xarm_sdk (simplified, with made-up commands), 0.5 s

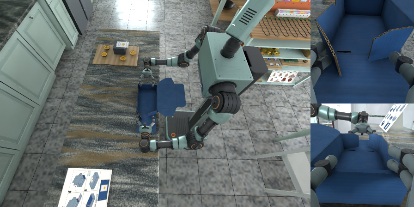R 462 -110 967, -3 100 -3, 99 3 10, 78, tips 0 -48 146, 12 47 147, -12 47 147. L 455 159 920, 2 -95 -31, -100 -2 0, 94, tips 0 51 146, 12 -63 148, -12 -56 147. Base. Camera 411 538 1910, -2 -45 -89, -100 -2 3
right.set_servo_cartesian([461.9, -109.8, 966.7, 104.8, -84.1, 166.7])
right.set_gripper_position(528)
right.move_thumb(0.0, -48.4, 146.0)
right.move_index(11.5, 46.8, 146.6)
right.move_middle(-11.5, 47.1, 146.5)
left.set_servo_cartesian([455.3, 159.1, 920.1, 180.0, -72.1, -89.0])
left.set_gripper_position(631)
left.move_thumb(0.0, 51.4, 146.5)
left.move_index(11.5, -62.8, 147.9)
left.move_middle(-11.5, -55.9, 146.7)
base.move(0.0, 0.0, 0.0)

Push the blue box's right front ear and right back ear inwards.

right.set_servo_cartesian([460.9, -111.2, 954.9, 112.5, -85.2, 158.6])
right.set_gripper_position(524)
right.move_thumb(0.0, -49.0, 146.2)
right.move_index(11.5, 47.2, 146.5)
right.move_middle(-11.5, 45.1, 147.0)
left.set_servo_cartesian([456.5, 137.4, 920.0, 179.6, -72.1, -88.7])
left.set_gripper_position(603)
left.move_thumb(0.0, 49.9, 146.4)
left.move_index(11.5, -60.4, 147.8)
left.move_middle(-11.5, -52.1, 147.8)
base.move(-0.1, 0.0, 0.0)
